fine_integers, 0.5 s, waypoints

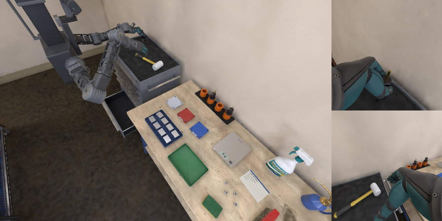R 456 -361 1246, 28 53 -80, 82 -57 -9, 96, tips 15 -12 123, 21 106 124, 4 106 125, -13 107 122. L 782 139 1043, 64 -42 -64, -55 -83 0, 5, tips 15 -30 123, 16 -55 124, 6 -45 66, -10 -41 59. Base. Camera 46 -1231 1846, 36 44 -82, 81 -58 5
45605,-36113,124577,-23963,-12059,-7259,9600,1492,-1201,12307,2112,10563,12425,394,10631,12533,-1256,10666,12163,78240,13918,104323,25311,-7652,11814,491,1538,-2989,12319,1644,-5459,12366,616,-4500,6619,-1031,-4128,5903,0,0,0

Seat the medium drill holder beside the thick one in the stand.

45617,-36098,124582,-23961,-12055,-7259,9600,1492,-1200,12307,2113,10562,12425,393,10631,12533,-1256,10666,12164,78296,14000,104523,25320,-7657,11803,0,1839,-5803,11206,2146,-3043,11161,617,-4513,6323,-1032,-4244,5589,0,0,0
